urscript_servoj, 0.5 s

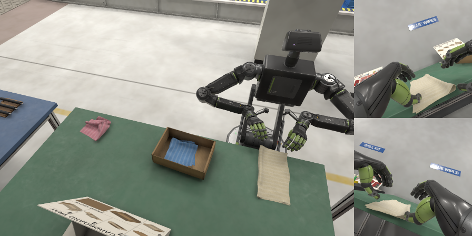R joints 53 54 -85 138 -47 -63 109, 453 -76 53, 79 44 -42, 47 -1 88, 48, tips 15 15 124, 21 79 125, 4 78 126, -12 79 122, -28 81 109. L joints 76 43 -95 136 -17 -74 107, 477 37 61, 69 -40 -60, -65 1 -76, 48, tips 15 -15 124, 21 -78 125, 4 -78 125, -12 -79 122, -28 -81 109. Torso joints 241. Base. Camera 1294 -276 1014, -64 -22 -73, -31 95 -2
servoj([0.9184, 0.9362, -1.4840, 2.4017, -0.8127, -1.1052, 1.9084]) # right
rq_move(128) # right
set_thumb([0.015, 0.015, 0.124]) # right
set_index([0.021, 0.079, 0.125]) # right
set_middle([0.004, 0.078, 0.126]) # right
set_ring([-0.012, 0.079, 0.122]) # right
set_little([-0.028, 0.081, 0.109]) # right
servoj([1.3209, 0.7569, -1.6607, 2.3689, -0.3033, -1.2940, 1.8724]) # left
rq_move(128) # left
set_thumb([0.015, -0.015, 0.124]) # left
set_index([0.021, -0.078, 0.125]) # left
set_middle([0.004, -0.078, 0.125]) # left
set_ring([-0.012, -0.079, 0.122]) # left
set_little([-0.028, -0.081, 0.109]) # left
set_torso([0.241])
set_base([0.000, 0.000, 0.0000])

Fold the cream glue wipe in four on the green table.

servoj([0.7618, 0.8638, -1.5469, 2.2237, -1.3063, -1.1206, 2.0940]) # right
servoj([1.0865, 0.7781, -1.8164, 2.3002, -1.0109, -1.3018, 2.0309]) # left
set_thumb([0.015, -0.016, 0.124]) # left
set_ring([-0.013, -0.079, 0.122]) # left
set_base([0.000, 0.000, -0.0001])
